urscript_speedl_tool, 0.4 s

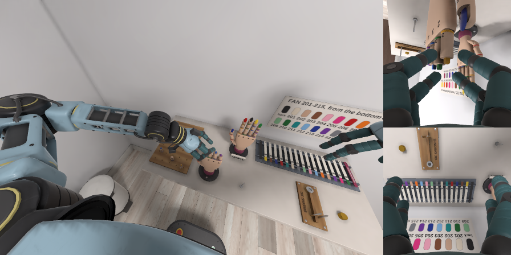R 430 300 160, 0 100 0, -94 0 33, 112, tips 19 -66 131, 19 66 131, -19 66 131, -19 -66 131. L 62 424 270, 71 69 11, -17 2 99, 25, tips 18 21 130, 19 -20 130, -19 -16 131, -19 15 131. Base. Camera 617, 0 75 66, 100 0 0

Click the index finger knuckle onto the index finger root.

speedl(in_tool([0.000, 0.000, 0.000, 0.00, 0.00, 0.00]), a=5) # right
rq_move(0) # right
set_thumb([0.000, 0.000, 0.000]) # right
set_index([0.000, 0.000, 0.000]) # right
set_middle([0.000, 0.000, 0.000]) # right
set_ring([0.000, 0.000, 0.000]) # right
speedl(in_tool([-0.015, 0.001, -0.031, -0.01, 0.02, -0.01]), a=5) # left
rq_move(202) # left
set_thumb([0.000, -0.006, 0.000]) # left
set_index([0.000, 0.003, 0.003]) # left
set_middle([0.000, -0.002, 0.000]) # left
set_ring([0.000, 0.000, 0.000]) # left
set_base([0.000, 0.000, 0.000])
